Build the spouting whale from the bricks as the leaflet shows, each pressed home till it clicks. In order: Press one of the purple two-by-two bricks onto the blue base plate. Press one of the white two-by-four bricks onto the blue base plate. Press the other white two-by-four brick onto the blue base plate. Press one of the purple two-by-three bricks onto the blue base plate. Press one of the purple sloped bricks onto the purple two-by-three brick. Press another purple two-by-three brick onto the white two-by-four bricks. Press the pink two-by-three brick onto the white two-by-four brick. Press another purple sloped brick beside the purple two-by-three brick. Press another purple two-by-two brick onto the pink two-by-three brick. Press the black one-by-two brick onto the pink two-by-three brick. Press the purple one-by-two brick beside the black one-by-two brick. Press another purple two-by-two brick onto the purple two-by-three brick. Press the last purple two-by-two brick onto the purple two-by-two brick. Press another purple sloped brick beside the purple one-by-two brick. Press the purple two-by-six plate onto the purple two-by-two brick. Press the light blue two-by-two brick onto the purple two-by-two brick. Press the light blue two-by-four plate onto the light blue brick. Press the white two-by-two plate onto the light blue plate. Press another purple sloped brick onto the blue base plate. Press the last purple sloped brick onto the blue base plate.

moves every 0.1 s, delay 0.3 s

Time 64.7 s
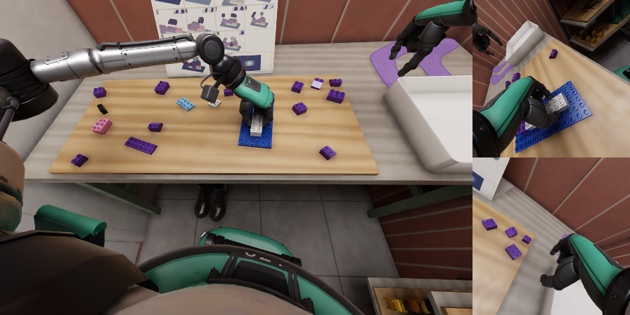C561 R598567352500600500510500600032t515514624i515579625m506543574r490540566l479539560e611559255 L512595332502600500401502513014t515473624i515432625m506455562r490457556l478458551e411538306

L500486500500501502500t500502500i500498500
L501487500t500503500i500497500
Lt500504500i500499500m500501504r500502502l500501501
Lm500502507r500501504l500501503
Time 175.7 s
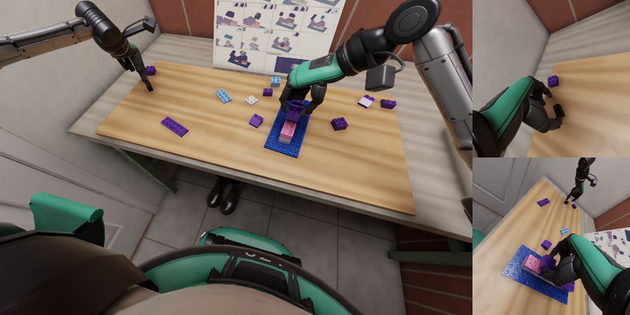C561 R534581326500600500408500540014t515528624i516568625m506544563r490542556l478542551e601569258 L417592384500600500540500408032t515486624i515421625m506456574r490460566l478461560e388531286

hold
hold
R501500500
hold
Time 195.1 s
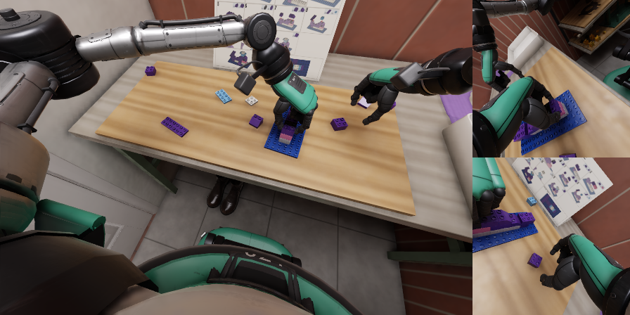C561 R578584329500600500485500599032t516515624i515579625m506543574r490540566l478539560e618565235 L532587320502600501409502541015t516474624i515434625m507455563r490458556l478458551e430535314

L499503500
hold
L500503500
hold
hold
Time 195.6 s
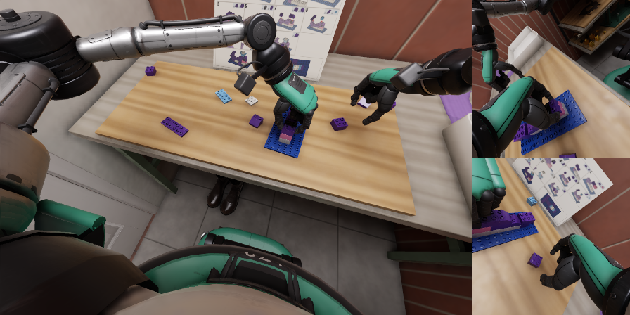C561 R578584329500600500485500599032t516515624i515579625m506543574r490540566l478539560e618565235 L532587320502600501409502541015t516474624i515434625m507455563r490458556l478458551e429535314

R493502505 Lt501484496i503516495r500499500
R487506510 L500502500t500494499i501506499
R487514510 Lt500501500i500499500r500501500
R492520506 L499501500t500501500i500499500r500501500
R497518502 L499500500t500502500i500498500
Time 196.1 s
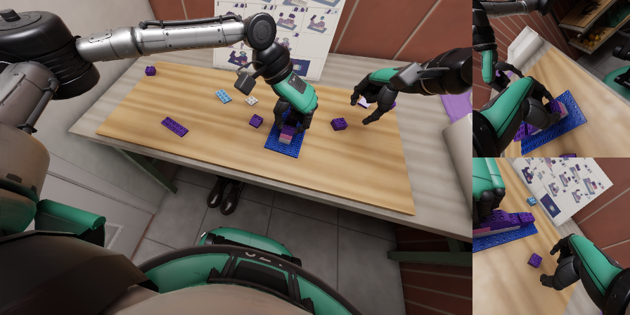C561 R577584330500600500485500599032t516515624i515579625m506543574r490540566l478539560e617566235 L532587320502600501409502541015t516475624i515434625m507455563r490458556l478458551e429535314

R499511501 L500497500t500502500i500498500
R500505500 L500493500t500505500i500494500m500501502r500500501l500501501
L498488501500499500500t500509500i500490500m500501505r500502503
L490482507500495500500m500500506r500501506l501502505
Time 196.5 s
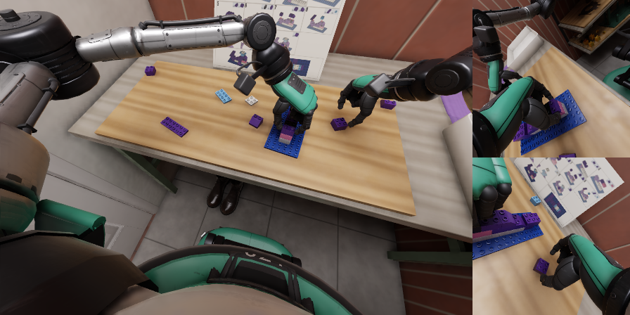C561 R573591332500600500485500599032t516515624i515579625m506543574r490540566l478539560e614569237 L532587320502600500409501541019t516477624i515431625m507455563r490458556l478458551e429535314

L481480514500491500500m500500506r500501504l501501504e481488495
L470486521500486500500m499500505r500500503e470490490
L463496527499482500500m499501505r500500502l501501503e465495486
L459502530499481500500m500501503r500500502e465498484
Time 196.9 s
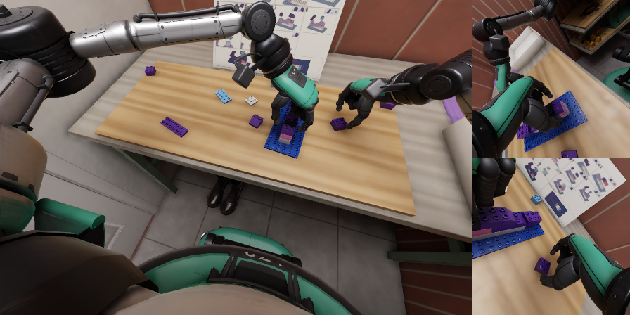C561 R573592332500600500485500599032t516515624i515579625m506543574r490540566l478539560e614569237 L529581322502600501407501536032t516485624i515421626m507455568r490460561l478460554e425532313

L459504530500481501500t499500500r500500502l500501502
L460504529500480501500m500500501r500500502l500500502
L460502530500480500500r500500502
L459503529500480500500
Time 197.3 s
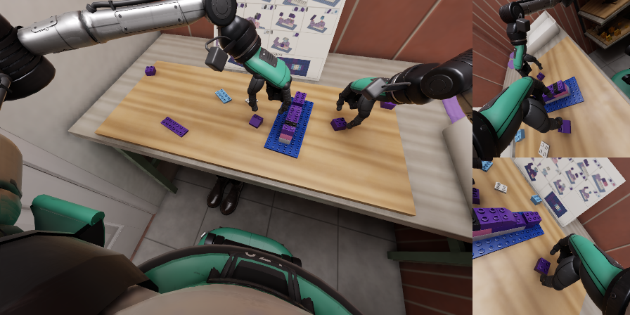C561 R573592332500600500485500599032t516515624i515579625m506543574r490540566l478539560e614569237 L514579333502600500401502512033t516486624i515421625m506456574r490460563l479461558e411530306

L459503530500480500500e478497482
L459503530500481501500
L460502530500481501500
L460503530500480501500
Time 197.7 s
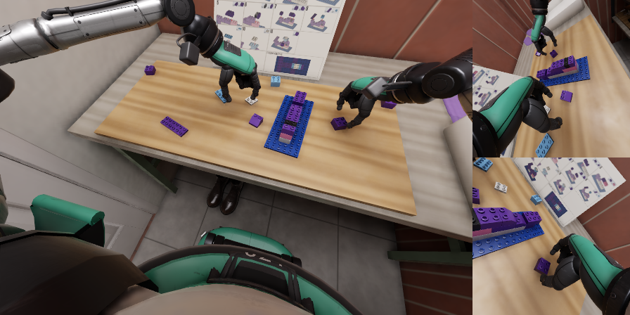C561 R573591332500600500485500599032t516515624i515579625m506543574r490540566l478539560e614569237 L497581345502600500401502483033t515486624i515421625m506456574r490460566l479461559e400530299

L460503530500480500500
L459503530500480500500
L459503529500480501500
L460503530500480501500
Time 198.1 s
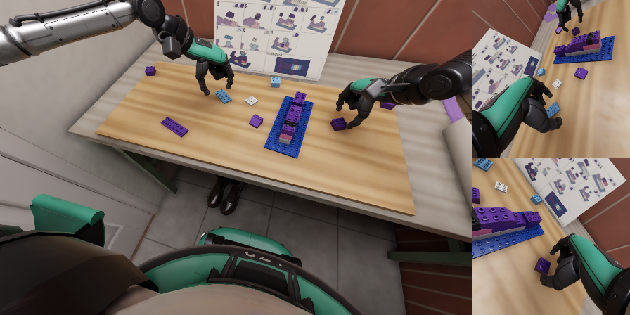C561 R573592332500600500485500599032t516515624i515579625m506543574r490540566l478539560e614569237 L480582358501600500410501456033t515486624i515421625m506456574r490460566l479461559e394531293

R500500500 L460503530501481501500
L460503530501481500500e497497497
L459503530500480500500
L459502530500480500500
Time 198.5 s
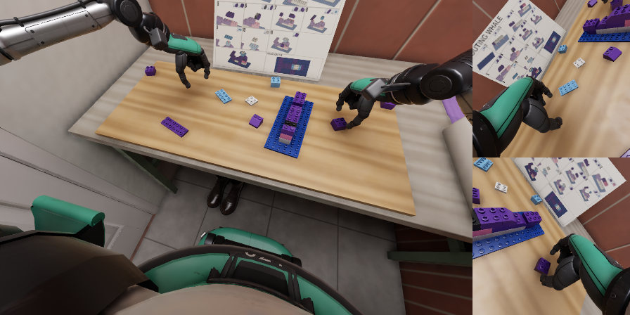C561 R573592333500600500485500599032t516515624i515579625m506543574r490540566l478539560e614569237 L465583368500600500424500435033t515486624i515421625m506456574r490460566l479461559e392531290

L459502530500480501500
L459503530500480501500
L460503529500480501500
L460503529501481500500
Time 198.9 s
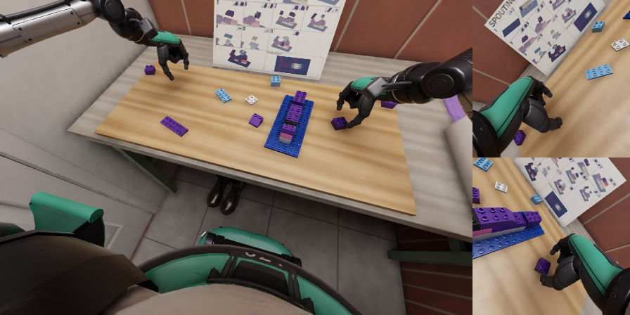C561 R573591332500600500485500599032t516515624i515579625m506543574r490540566l478539560e614569237 L448584380501600500445500416033t515486624i515421625m506456574r490460566l479461559e391530289

L460503530501481500500
L459503530500480501500e513498513
L462503529500480501500e516497516
L469505524501484501500
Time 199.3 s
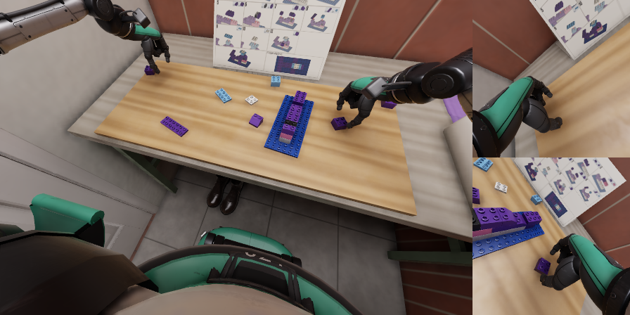C561 R573592332500600500485500599032t516515624i515579625m506543574r490540566l478539560e614569237 L431586393501600500471500404033t515486624i515421625m506456574r490460566l479461559e393531291

L478509517501488501500
L488510510500493501500
L495509504
L499505501
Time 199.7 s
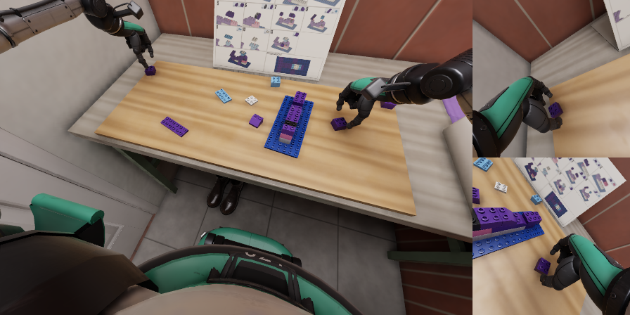C561 R573592332500600500485500599032t516515624i515579625m506543574r490540566l478539560e614569237 L414588405500600499499499400033t515486624i515421625m506456574r490460566l479461559e400531298

L500502500501500500500
hold
hold
hold
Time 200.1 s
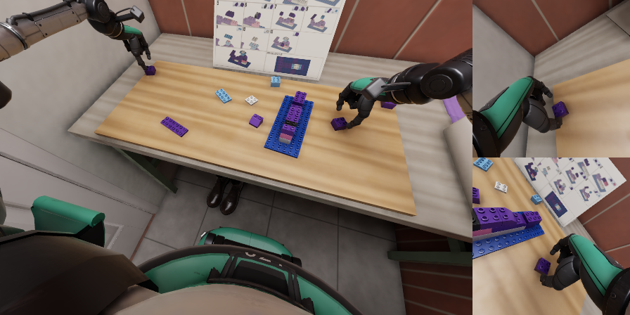C561 R573592332500600500485500599032t516515624i515579625m506543574r490540566l478539560e614569237 L411591407500600499503499400033t515486624i515421625m506456574r490460566l479461559e401532300

R501502499t500505500i500495500
R501506499
R501514499i500495500
R500518499t500504500i500496500
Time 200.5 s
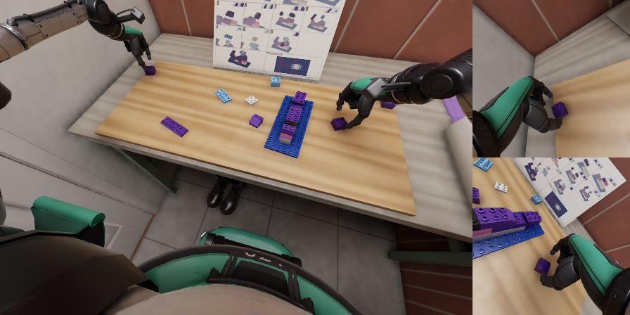C561 R573592332500600500485500599030t516516624i515578625m506543574r490540566l478539560e614569237 L411591407500600500503500400033t515486624i515421625m506456574r490460566l479461559e401533299

R500514499i500496500
Rt499504500i499496500
Rt499504500i499496500
R500499500t500504500i500496500
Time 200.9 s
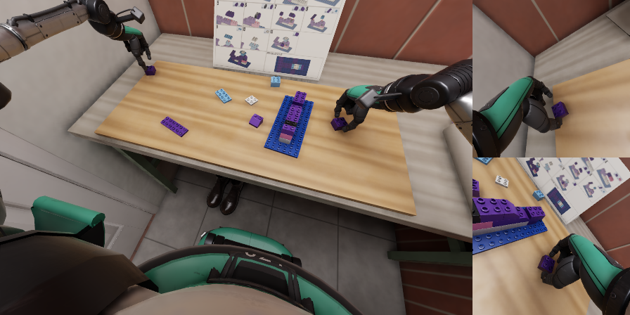C561 R573597332500600500485500599022t516521624i515573625m506543574r490540566l478539560e614570235 L411591407500600500503500400033t515486624i515421625m506456574r490460566l479461559e401533299

Rt500504500i500496500
R499498501t500499500i501500500
R497489503500503500500t500507498i501492498m500500499r500500499l500501499
R492478506500508500500t501516496i502484496m500500497r500500497l501500497
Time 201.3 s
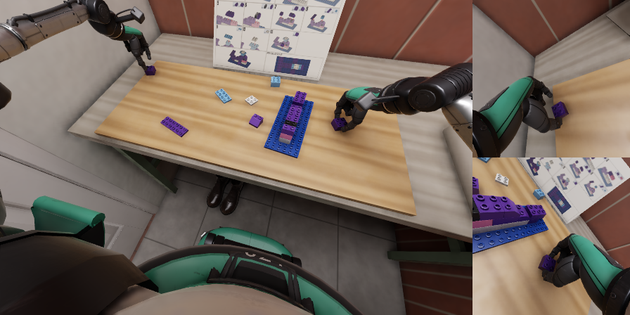C561 R573598332500600500485500599016t515525624i515569625m506543574r490540566l478539560e614571235 L411591407500600500503500400033t515486624i515421625m506456574r490460566l479461559e401532299

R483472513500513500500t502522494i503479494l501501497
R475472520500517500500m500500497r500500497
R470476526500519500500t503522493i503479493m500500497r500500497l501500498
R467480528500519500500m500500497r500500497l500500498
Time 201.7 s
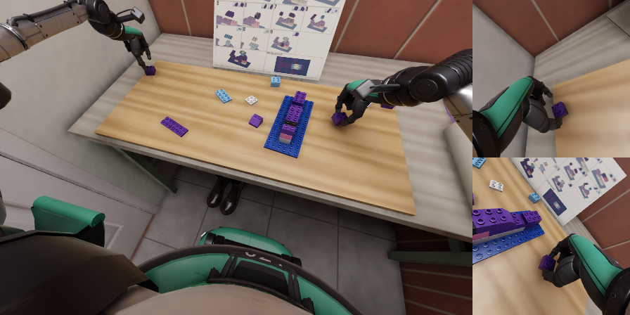C561 R570591335500600500495500600014t515526624i516567625m506543572r490540564l479539557e611571241 L411591407500600500503500400033t515486624i515421625m506456574r490460566l479461559e401533300

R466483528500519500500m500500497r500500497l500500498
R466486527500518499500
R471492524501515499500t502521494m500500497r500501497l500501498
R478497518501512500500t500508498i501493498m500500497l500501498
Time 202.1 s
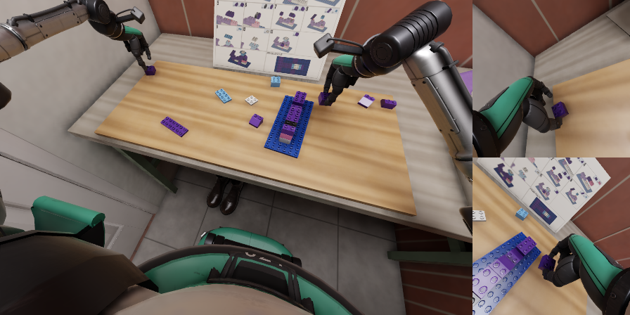C561 R557582346499600499522501598014t515527624i516567625m506543568r490540560l479540555e598570260 L411591407500600500503500400033t515486624i515421625m506456574r490460566l479461559e401532299

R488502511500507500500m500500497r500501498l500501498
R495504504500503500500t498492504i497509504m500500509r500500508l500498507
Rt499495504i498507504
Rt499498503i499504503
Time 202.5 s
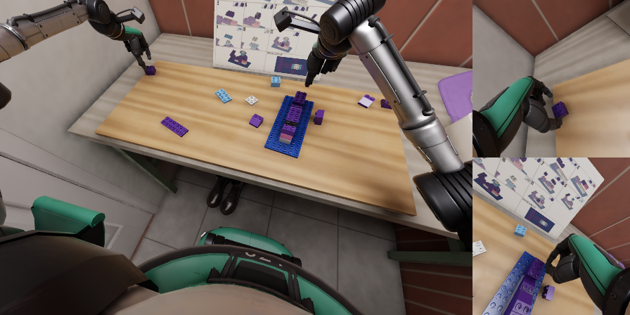C561 R547580354500600499539501592000t517541621i518552621m506543564r490541557l478541552e587568271 L411591407500600500503500400033t515486624i515421625m506456574r490460566l479461559e401532299

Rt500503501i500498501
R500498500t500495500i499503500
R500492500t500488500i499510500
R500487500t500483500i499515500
